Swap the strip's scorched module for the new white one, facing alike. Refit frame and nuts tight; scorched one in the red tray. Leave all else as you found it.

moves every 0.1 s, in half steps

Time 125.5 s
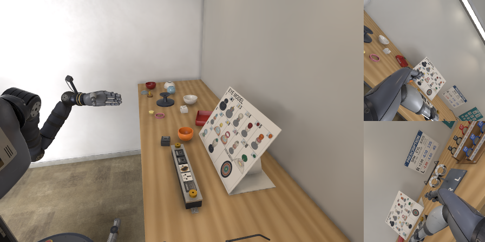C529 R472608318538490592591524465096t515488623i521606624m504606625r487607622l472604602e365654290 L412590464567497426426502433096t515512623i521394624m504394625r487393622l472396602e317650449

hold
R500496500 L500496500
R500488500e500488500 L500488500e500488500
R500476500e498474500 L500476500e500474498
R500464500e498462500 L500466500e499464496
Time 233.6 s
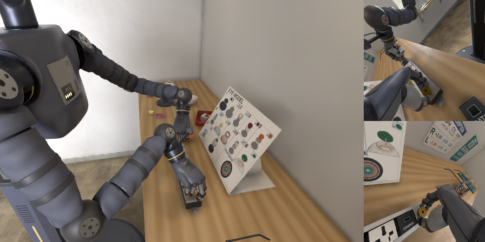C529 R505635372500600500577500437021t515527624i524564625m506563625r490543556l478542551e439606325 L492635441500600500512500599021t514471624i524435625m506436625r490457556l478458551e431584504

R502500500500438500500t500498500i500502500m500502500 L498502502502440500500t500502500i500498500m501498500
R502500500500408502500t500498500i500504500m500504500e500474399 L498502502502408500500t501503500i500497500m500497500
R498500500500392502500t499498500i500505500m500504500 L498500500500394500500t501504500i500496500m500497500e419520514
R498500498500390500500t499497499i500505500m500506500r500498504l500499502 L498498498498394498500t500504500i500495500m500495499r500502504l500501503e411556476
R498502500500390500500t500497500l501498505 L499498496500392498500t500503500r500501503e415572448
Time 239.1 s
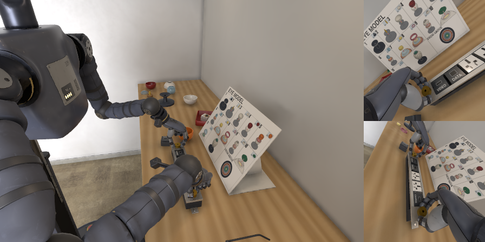C529 R505635372499600499545501589020t515530624i524566625m506564625r490540561l479540555e451577286 L491635442500600501400500490020t516471624i524436625m506436625r490460561l479461555e401609479

R500500502500590498500r500500497l500500498 L500498502498592500500r500500497l500500498
R500498502500596498500 L500498502498596500500l500500498
R500498502500602498500r500501498l500501498 L500500502498600500500
R502498502500606498500 L500500502498604502500m500507497r500499498l500499498
R502498502500608498500 L500498502498608502500e565440553
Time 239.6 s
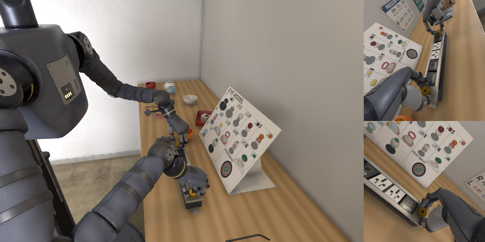C529 R505635372499600501598501519020t515529624i524564625m507563625r490541558l479541552e441593295 L491635442500600501432499573020t516471624i524436625m506436625r490460558l479460553e410591505

R502498502498608498500t503516495m499494497r500501498l500501499 L500498502498608500500
R502498500498608500500e499550611 L500498502498606500500r500499499l500499499
R502498500498604500500 L500498502500604502500
R502498502498592500500t504517495m500495498r499502499 L500498502500594502500
R500498502498556498500 L500498500498558502500r499499499l500499499
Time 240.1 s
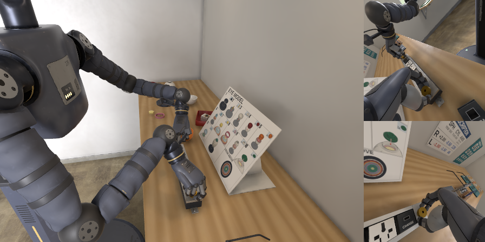C529 R505635372499600501576501435020t514528624i524564625m506563624r490542556l478542551e439605322 L491635442500600500514500599020t515470624i524435625m506435625r490458557l478459551e429585504

R500496500498522498500 L500498500498522502500
hold
R502498500 Lt500492498i499506498m500506498r500499500
R502498500500496500500t503511497i499495498m500497499 L500498500500498500500t500493498i499505498m500505498
R502498500500484500500t501504500i500498500m500499500 L500498500500486500500t500497500i500502500m500502500
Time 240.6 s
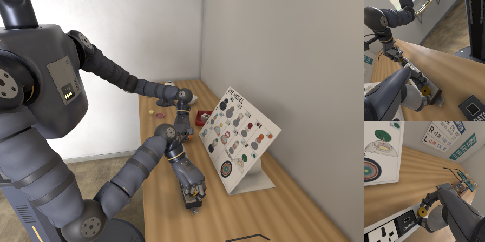C529 R505635372500600500575500434021t515528624i524564625m506563625r490543556l478542551e439606325 L491635441500600499516501599021t515471624i524436625m506435625r490457556l478458551e431585503

R502498500500466500500t500499500i500501500m500501500e504490460 L500500502500466500500t500500499i500499500m500499500r500501500
R502500500500432500500t500498500i500502500m500502500 L500500502502432498500t500502500i500498500m500498500
R502500500500404500500t500497500i500504500m500504500 L500500500502404500500t501503500i500497500m500497500e427508525
R498500500500392500500t499497499i500505500m500505500 L498498498500394500500t501504500i500496500m500496500e418526507
R498500500500392500500t499496499i500505500m500505500r500498504l501498502 L498500498500394498500t500504500i500496500m500496500r500501504l500502504e418546479
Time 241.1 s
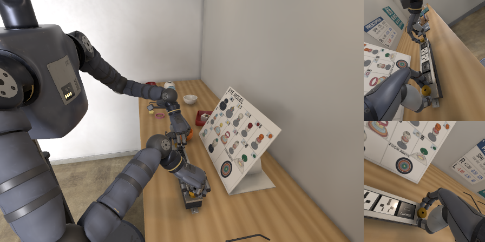C529 R505635372500600499600500502030t515523624i524569625m506568625r490543556l478542551e440599305 L491635442500600500445500583029t515475624i524431625m506430625r490458556l478458551e417587507

R498502500500390502500t500498500m500504500r500499504l500499503 L500500498500392498500t500504500l500501503
R500500500502390502500r500498507l501498506 L500500498500392500500r500501507l501502506e438570430
R500498500504396501500r500500504l500499504 L500500498500398500500l501501503
R500498498504404501500r500500503l500500503e545424456 L500500498502404500500r500500504l500500502
R500500498502410500500r500500502l500500502 L500500500502410500500r500500502l500500502
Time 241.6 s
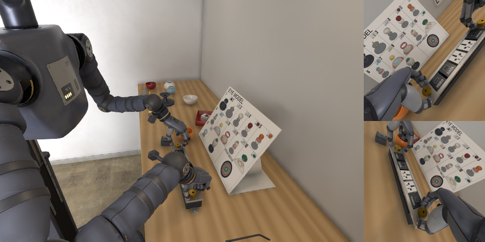C529 R505635372500600499557501582035t515522624i524571625m506571625r490541563l478540557e447581286 L491635442500600499400500504035t515478624i524428625m506428625r490460564l478460556e402604489

R502500498502414500500r500500502 L500502498502412500500r500500502
R500500500502414502500r500500502 L500502498502412500500t500498500i500503500m500503500r500500502l501501503
R502498500502410502500l501500501 L498502498502410502500t500496500i500505500m500505500e523526402
R500498502502404500500r500499501 L498502498502406502500m500505500e542514415
R500498502502400500500t500505500i499495500m500496500r500499501 L500500498502416500500t500497501i500505500m500505500
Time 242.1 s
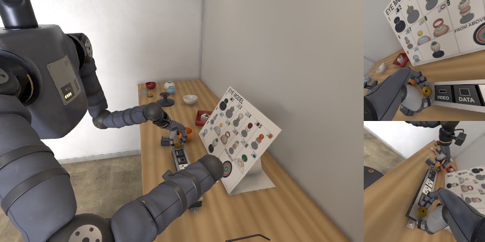C529 R505635372500600500476500597034t515522624i524571625m506571625r490541566l479539559e459574292 L491635442501600500430500429027t515475624i524433625m506433625r490460566l479461560e404613462

R500500502500394500500 L501500496502438500500t500500501i500505500m500505500
R500498502500404500500t500505500i500495500m500496500 L501500496502484502500t501495499i499502499m500502499r500500499l500500499
R500498502500430500500t500505500i500495500m500496500 L500500498500542502500t502486496i499505498m500505497r500500497l500500498e489498547
R500500502498482500500t500504500i500499500m500496500 L498502500500584502500t502476493i498511497m500511496l501500497
R498500500498542500500t500500499i500499499m500501500 L498500502500604500500t501477493m500511496r500500497
